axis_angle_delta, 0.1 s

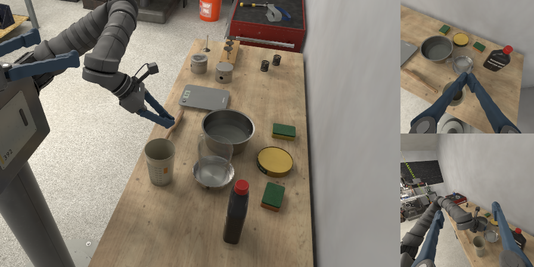R 348 -56 1504, 49 87 -7, 87 -49 2, 124. L 540 114 1203, 64 21 -74, 29 -96 -2, 0. Camera 736 -598 1845, -10 73 -68, 98 18 5

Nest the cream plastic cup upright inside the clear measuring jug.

right position: 0.0 0.0 0.0
left position: -0.5 -0.3 -1.2; rotation: 0.00 0.00 -1.00 1.0; gripper: 1.1
